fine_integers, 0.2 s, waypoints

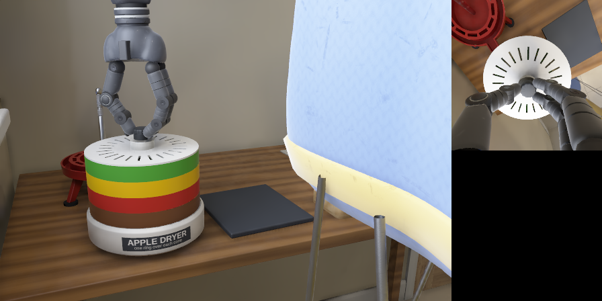R 625 167 218, 0 -1 -100, -63 -77 1, 21, tips 0 -22 176, 15 21 178, -15 22 178. Base. Camera -141 389 400, 85 -44 -28, -46 -89 0
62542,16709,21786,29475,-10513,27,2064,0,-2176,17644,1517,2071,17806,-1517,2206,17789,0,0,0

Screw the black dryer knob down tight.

62494,16702,21775,26428,-16921,-23,561,0,-802,17145,1517,998,17473,-1517,1043,17414,1,-2,0
